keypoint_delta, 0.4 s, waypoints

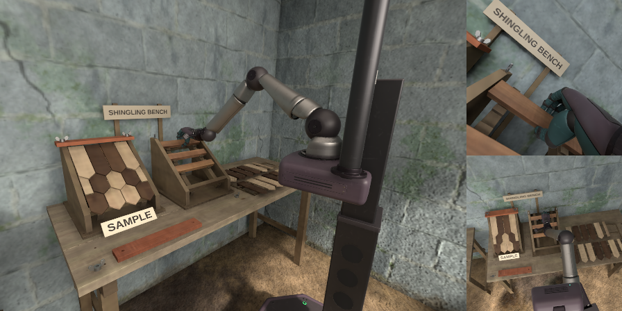R -284 248 1246, -47 73 49, -52 -68 51, 30, tips 15 25 124, 21 70 125, 4 70 125, -13 70 122, -28 68 110. Base. Camera 1264, 1 25 97, 100 -4 0

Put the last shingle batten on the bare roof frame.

R487496513512505489523533477t501532488i499482495m500491497r500495499l500500500 B500500500
